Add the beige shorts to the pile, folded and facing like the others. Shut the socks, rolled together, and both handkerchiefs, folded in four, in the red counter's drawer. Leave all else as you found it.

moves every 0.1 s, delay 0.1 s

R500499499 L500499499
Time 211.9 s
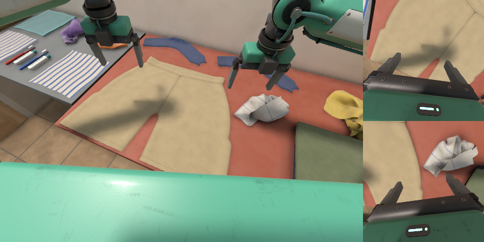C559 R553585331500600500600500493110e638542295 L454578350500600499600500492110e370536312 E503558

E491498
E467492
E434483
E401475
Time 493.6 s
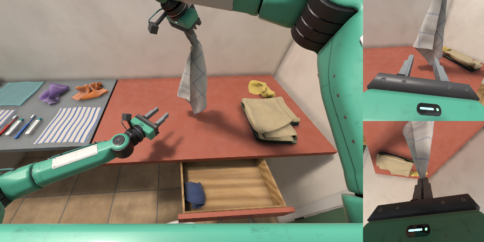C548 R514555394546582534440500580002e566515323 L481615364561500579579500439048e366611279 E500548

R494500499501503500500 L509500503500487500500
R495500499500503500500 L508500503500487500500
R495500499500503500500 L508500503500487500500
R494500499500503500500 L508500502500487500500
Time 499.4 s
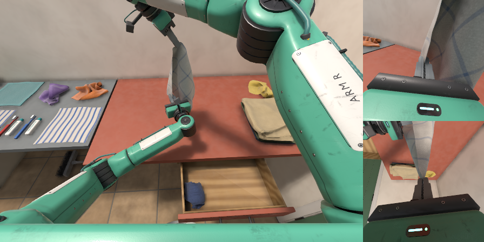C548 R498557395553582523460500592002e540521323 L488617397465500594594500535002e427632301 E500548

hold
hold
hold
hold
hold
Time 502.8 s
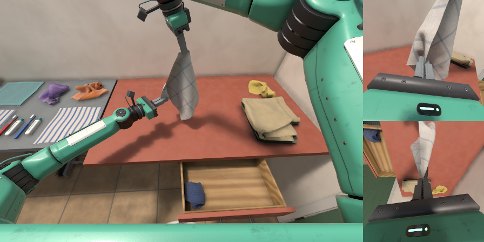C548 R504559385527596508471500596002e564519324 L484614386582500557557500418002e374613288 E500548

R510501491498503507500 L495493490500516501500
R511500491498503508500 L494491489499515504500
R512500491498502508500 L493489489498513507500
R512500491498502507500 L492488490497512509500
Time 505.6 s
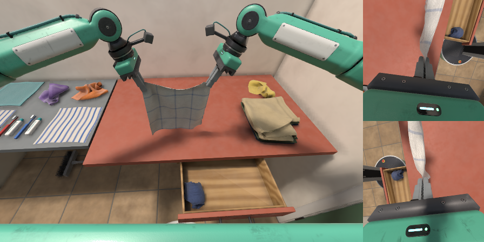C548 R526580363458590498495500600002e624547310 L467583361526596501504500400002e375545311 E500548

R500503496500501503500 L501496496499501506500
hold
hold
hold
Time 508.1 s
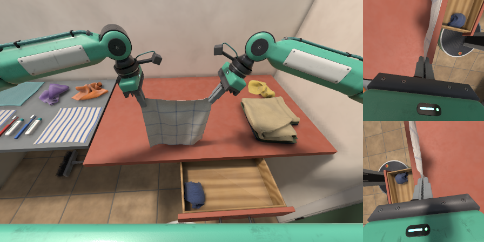C548 R527590353450587497496501600002e632555304 L466593350514599499504499400002e375545312 E500548

R499517519498500500500 L499515519498500500500
R499515518498500500500 L499513519498500500500
R499514516498500500500 L499513517497500499500
R499512516498500500500 L499513516
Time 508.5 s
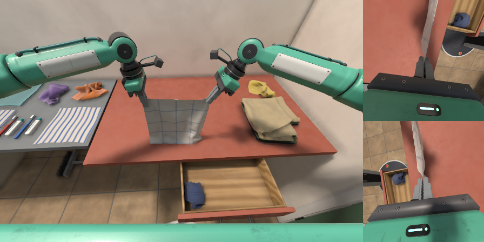C548 R527597360450586493496506600002e628559307 L466600358514599495504495400002e378549314 E500548

R499512517498500500500e486504511 L499513516498500500500
R499512518498500500500 L499512517498500500500
R499512518498500500500 L499511518498500500500
R500513517498501499500 L499512518498500500500
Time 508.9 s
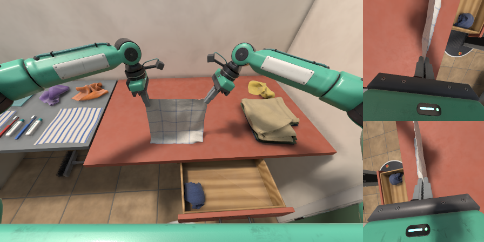C548 R527604368450586490496509599002e624562311 L466607366514599491504491400002e382553317 E500548

R499511517498501499500 L499511518498500500500
R499511517498500500500 L499512517498500500500
R499511517498500500500 L499512517498500500500
R499512517498500500500 L500512517498500500500
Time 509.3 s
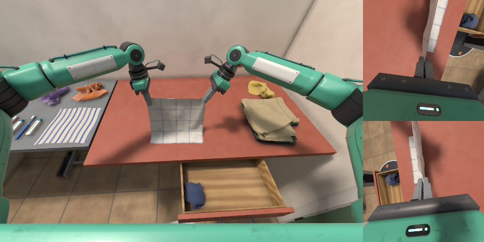C548 R526609376450586487496513599002e618565315 L465613374514598488504487401002e386556320 E500548

R499513517498500500500 L499512517498500500500
R499513517 L499512517
R499512517499500499500e481503510 L499512517499500500500
R499512517498500499500 L499512517498500500500e520505510
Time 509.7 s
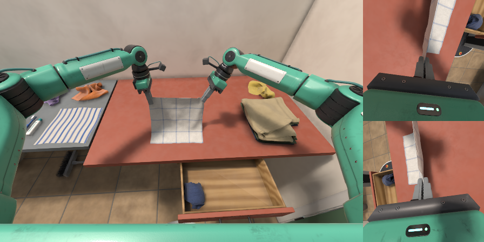C548 R526615384450585484496516599002e611568319 L465618382514598485504484401002e392560323 E500548

R499512517 L499513517498500500500
R500512517499501500500 L499512517499500500500
R500513516499501500500 L499514515499500500500
R499511514499500500500 L499510514499500500500
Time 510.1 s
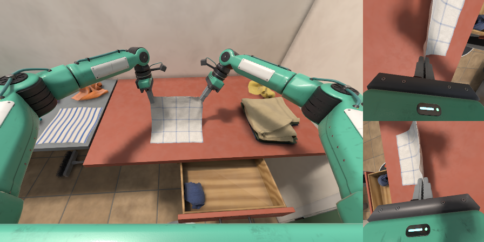C548 R526620392451585482496519598002e603569323 L465624390514597482504481402002e399562326 E500548

R499509511499500500500 L500508512499500500500
R500506508 L500506508
R500504505 L499504505500500500500
hold
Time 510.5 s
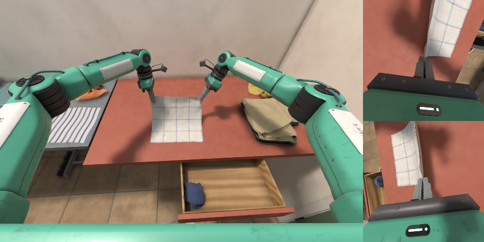C548 R526625398450585480496521598002e597571325 L465628395514597480504480402002e405565328 E500548

L500500500
L500499499
hold
R500499499
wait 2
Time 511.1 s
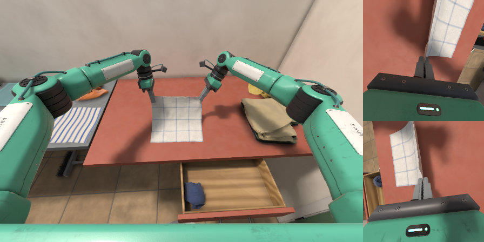C548 R526626399450585481497520598002e596572325 L465629396515597480504480402002e406565329 E500548

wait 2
R500499497501500500500 L500498497501500500500
R500499495502500499500 L500499496503500500500
R500499492504500499500 L500499494505501500500
R500499490506501499500 L499500492506501500500
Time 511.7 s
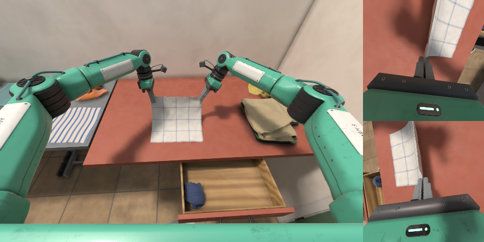C548 R525626398451585482497519598002e597572325 L465628396515597482504482402002e405565328 E500548

R500501488508501500500 L500500490507501500500
R501501486510501500500 L500501488509501500500
R501501485510501499500e522497490 L500501487510501500500e482496493
R500501484510501499500 L500501487509501500500
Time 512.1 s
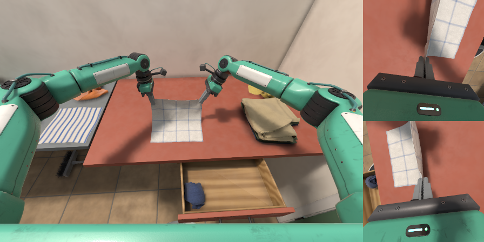C548 R525626393452587492498508600002e606572321 L465629392514599493502493400002e397564325 E500548

R500502484509501499500 L500502487509501500500
R501502484509501499500 L500503487510501500500
R500503483510501500500 L500503486510501500500
R500504482510500500500 L500504485510501500500
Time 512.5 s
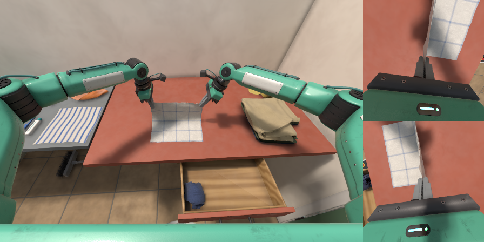C548 R526627387453588506500493600002e616570316 L465630387514599507501507400002e388562321 E500548

R500505482509500500500 L500505485510500500500
R500506482509500500500 L500506484510500500500
R500508481510500500500 L500507484510500500500
R501509481510500500500e514501489 L499508483510500501500
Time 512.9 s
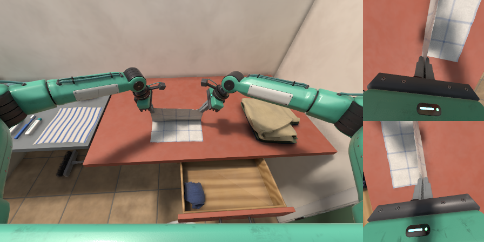C548 R526629380453586519500479598002e623571311 L465632381514597522500522402002e381563317 E500548

R501509482510500500500 L500508484510500501500
R500509482510499500500 L500508485510500500500e491502493
R500511482509499500500 L500509485510500500500e491503493
R501512482510500500500 L500509484510500500500e493510493
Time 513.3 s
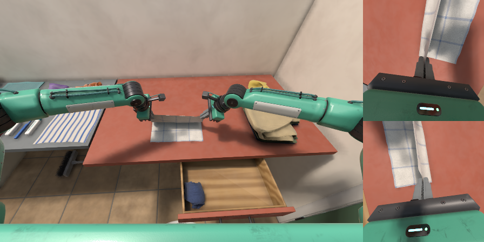C548 R526634372453583531500464593002e629571306 L464636375514592536500536407002e376565313 E500548

R500514482510500500500 L500511484510500500500e493512493
R500515482510500500500 L500512485510500500500e495512494
R500516483510500500500 L500513486510500500500e496516494
R500516484510500500500 L501513487509500500500
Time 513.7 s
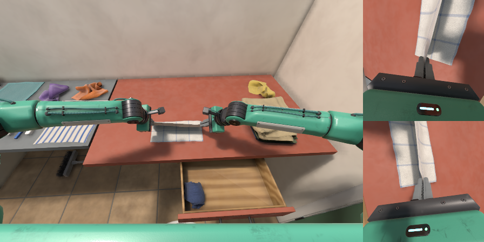C548 R526640365453577543500451587002e633577301 L464641368514586549500550413002e373569310 E500548

R501517485509501499500 L500514488509500500500
R501516487509502498500 L500514489509500500500
R500514489508502497500 L500514490508500500500
R500512491506502497500 L500513492507500500500
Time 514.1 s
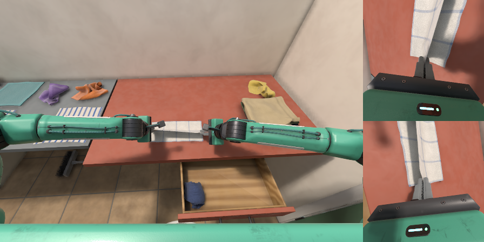C548 R526647359455571554500439579002e635587295 L465647363514579560500561421002e371576307 E500548

R500510494505502498500 L500509495505500500500
R500507495504501498500 L500506496503500500500
R500503497502501499500
hold
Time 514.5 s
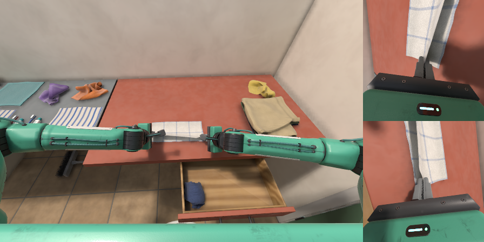C548 R526651356459568561500433575002e634593293 L465652361514574566500567425002e371581306 E500548

L500499499
hold
R500498499 L500499500
R500495501 L500495501
R500492503 L500491503
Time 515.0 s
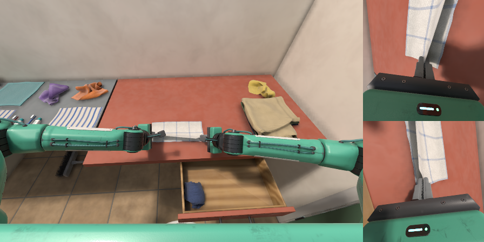C548 R526651356459568561500433574002e634593293 L465652361514574566500567425002e371582306 E500548

R499490505 L499490505
R499492506 L499492506
R499498505 L499498505501500500500
R500504503501500500500 L500505503502500500500
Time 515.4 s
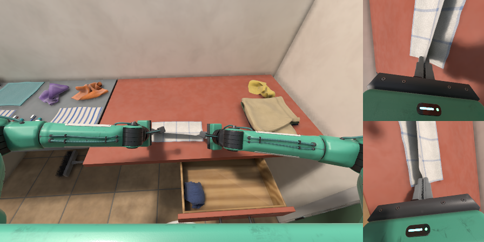C548 R525648359459568561500433574002e634591294 L464649364514574566500567426002e371580306 E500548

R500508501 L500509501
R500509500501500500500 L499508500
R500506499 L499505499
L500501499501500500500
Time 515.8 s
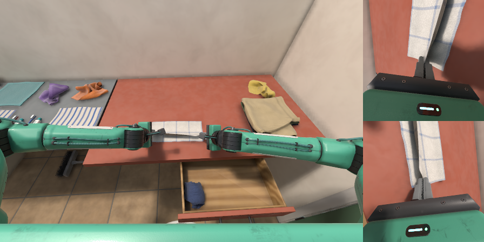C548 R525652360459567562500432574002e633593294 L464652364514573567500568427002e372582306 E500548

hold
L500499499
hold
R500499499501500500508 L500499499500500500510
L500499499500500500508
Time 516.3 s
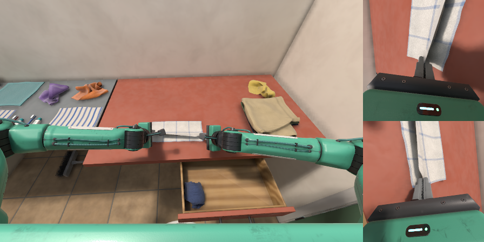C548 R525652360459567562500432573002e633594294 L464652364514572568500568427002e372582306 E500548

R500498499500500500507 L500498499500500500505e502495503
L500497499e503496503
R500498499 L500497499
R501495496 L499495496
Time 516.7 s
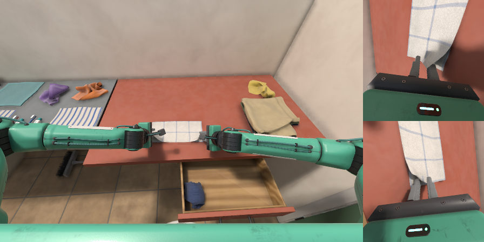C548 R525652360459567562500432573017e633594294 L464652364514572568500568427017e372581306 E500548

R504492493 L498491492
R507488489 L498487489
R508486487 L498485486
R509483485 L497482483
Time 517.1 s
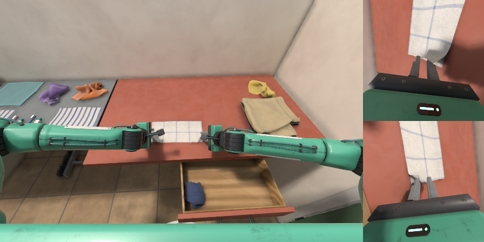C548 R527649357459567562500432573017e635592292 L464649362514572567500568427017e370580305 E500548

R510482484 L496481482
R508487487 L498486486
R503495494 L499494494
hold
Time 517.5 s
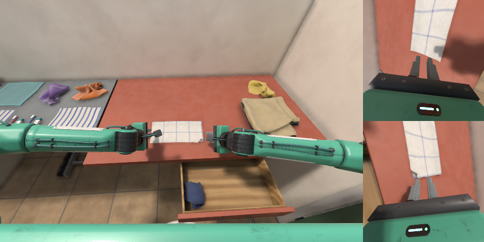C548 R531643351459567562500432573017e640588288 L462642355514572568500568427017e367578303 E500548

hold
hold
hold
R499497499499502500500 L498496495497499500500
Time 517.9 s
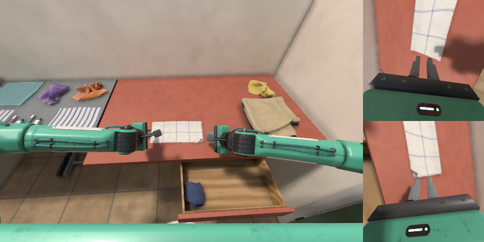C548 R531643351459567562500432573017e640588288 L462642355514572567500568427017e367577303 E500548

R499495499497504500500e496496507 L496494491494499500505
R498494499495506501500e493496510 L492490488490499500500
R497492499494508501503 L489487486487499500508
R496492498492510501500 L486486487486499500500
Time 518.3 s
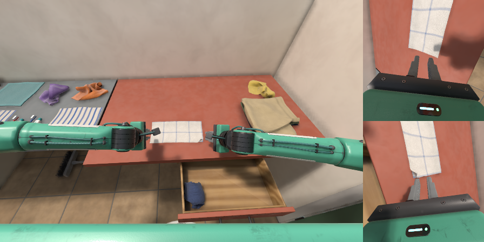C548 R531641351462569561504435576017e639587290 L460640352513578561501562421022e365574302 E500548

R495491499492511501503 L485486489486499500503e489478492
R495491500492512502500 L483486491485499499500e491479491
R495492499491512502500 L482486492485499499505e490483489
R495493499491512501500 L480486494486499499500e490485488
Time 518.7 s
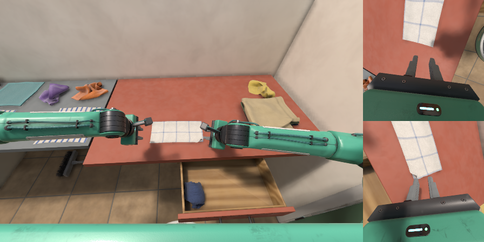C548 R529638351470575558519445581023e635587295 L454634348513589543502543410029e360565298 E500548

R494493499492511501503 L479486496486500499504
R494493500492511501500 L477486499486500498500
R494494500491512501500 L474485502486500498505
R493496500491511502500 L472486505486500498500
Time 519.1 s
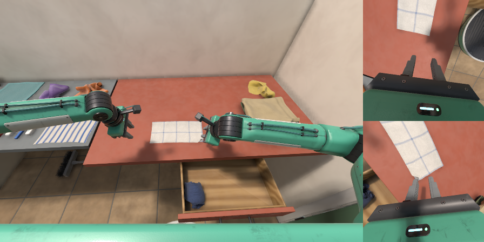C548 R526635351478582552534456583026e629587301 L445628347514596524504523403038e355560292 E500548

R493496500492511502503 L471486507486500498500
R494497500492512501500 L475489507488501499500
R493497499491512501500 L481491506492501499500
R493499499492511501500 L491495503496500500500
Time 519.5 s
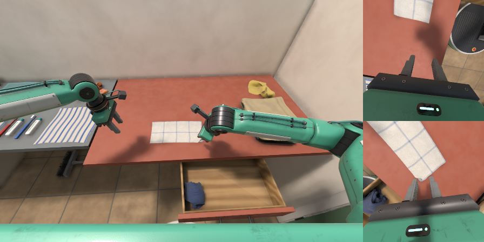C548 R524634352484588545549468581029e623588306 L433623350517598504503504400043e353557288 E500548

R493499500493512502504 L497498500499499500503
R492500501493513502500
R492500502494513501500
R491500503494513500500
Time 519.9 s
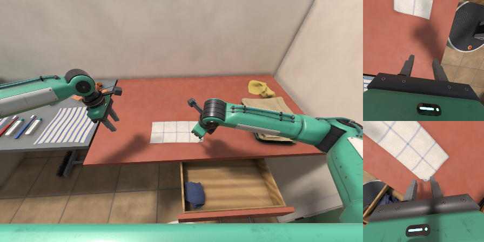C548 R520634352489593536564479574033e616590311 L430622351518598501504500400046e353557287 E500548

R490501503494513501503e482501511 L501499499
R490501504495513501500e490499508 Le502497503
R491501505495513501500e482502509
R489501506494513501500e480507508
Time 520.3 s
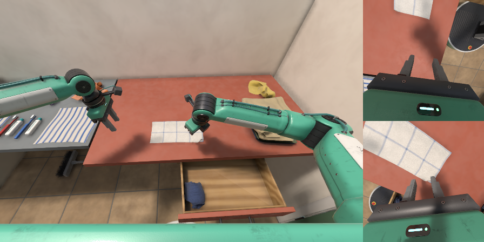C548 R516635354495595530577485561036e609590315 L430622351518598501504500400046e353557287 E500548

R489502506494513501503e479506508
R489502508494513501500e479505507
R489502508495513501500e479505507
R488503508495513501500e478505507
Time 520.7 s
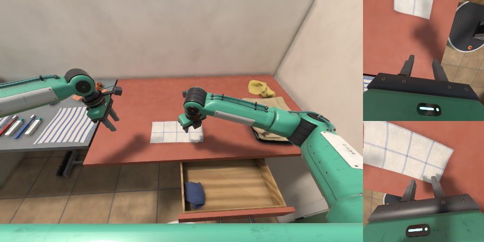C548 R511635357498598521588492546039e601593318 L430622351518598501504500400046e353556287 E500548

R487503509494513501504e478505506
R487504509494513501500e477504506
R487505509495513501500e478503505
R487506510495513501500
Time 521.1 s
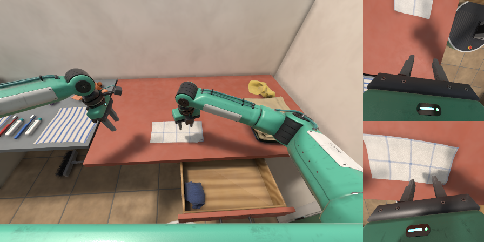C548 R505637361500599512596496528043e592594321 L430621351518598501504500400046e353556287 E500548

R486506510495513501503
R487506510495512501500
R488505509496510501500
R491504507497508501500
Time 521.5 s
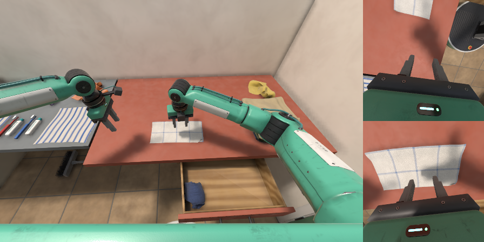C548 R499640366501600504600499510046e582596323 L431622351518598501504500400046e353556287 E500548

R494502505498506501500
R498501502
R499500499500501500500
hold
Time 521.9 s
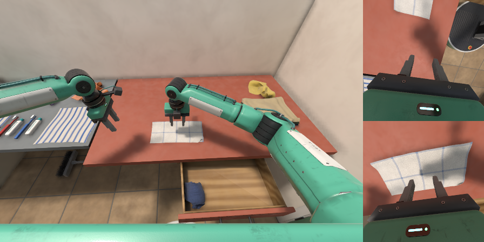C548 R496642369500600500600500500046e578597324 L431622350518598501504500400046e353556287 E500548

hold
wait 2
R502498500 L502499499
hold
hold
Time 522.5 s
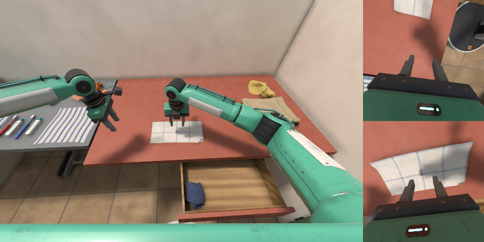C548 R496642369500600500600500500046e577597324 L431622351518598501504500400046e353556288 E500548

hold
R501504499
R500510499
R499516498
R499519498
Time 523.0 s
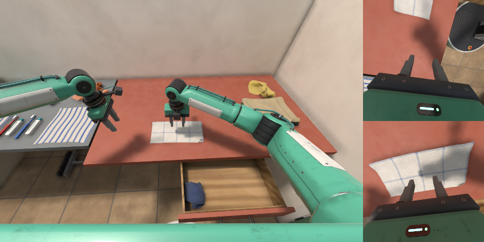C548 R496644369500600500600500500046e577598323 L431622351518598501504500400046e353556288 E500548

R500522499500501500500
R500521499
R501517499
R501512499
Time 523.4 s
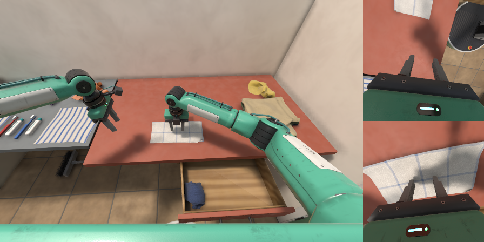C548 R495653369500600500600500499046e576602322 L431622351518598501504500400046e353556288 E500548

R501506499
R501503499500500500497
hold
R502502499500500500490
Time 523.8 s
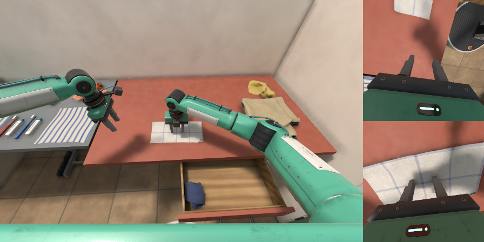C548 R495656369500600500600500499043e575603321 L431622351518598501504500400046e353556288 E500548

hold
hold
hold
R502502499500500499490
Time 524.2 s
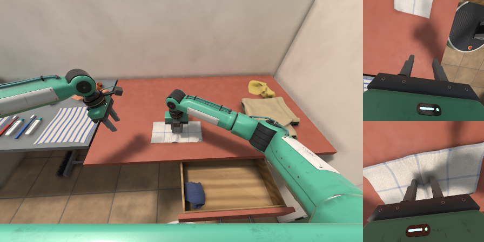C548 R495656369499600500600501499033e576603321 L431622351518598501504500400046e353556288 E500548

hold
hold
hold
R502502499500500500490
hold
